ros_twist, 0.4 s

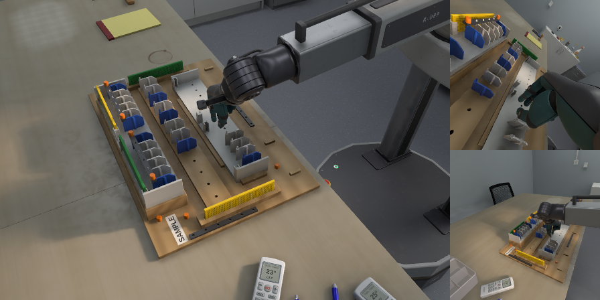R 683 -118 103, 0 -1 -100, -11 -99 1, 10, tips 15 35 122, 24 60 122, 7 60 122, -8 32 78, -18 32 70. Base. Camera 1000 550 774, -31 -62 -73, -89 46 -1

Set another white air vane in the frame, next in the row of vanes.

twist: {linear: {x: 0.175, y: -0.106, z: -0.017}, angular: {x: 0.03, y: 0.02, z: 0.19}}
gripper: {position: 0.010}
thumb: {thumb_x: 0.000, thumb_y: 0.000, thumb_z: 0.000}
index: {index_x: 0.000, index_y: 0.000, index_z: 0.000}
middle: {middle_x: 0.000, middle_y: 0.000, middle_z: 0.000}
ring: {ring_x: 0.000, ring_y: 0.000, ring_z: 0.000}
little: {little_x: 0.000, little_y: 0.000, little_z: 0.000}
cmd_vel: {linear: {x: 0.000, y: 0.000}, angular: {z: 0.000}}
